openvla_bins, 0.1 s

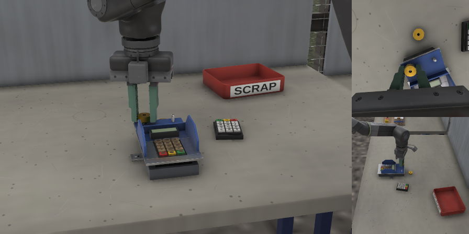R -61 -4 894, 2 93 38, 99 3 -12, 25. Base. Camera 390, -1 -93 -38

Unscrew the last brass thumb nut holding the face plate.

128 128 128 127 90 112 0 128 128 128
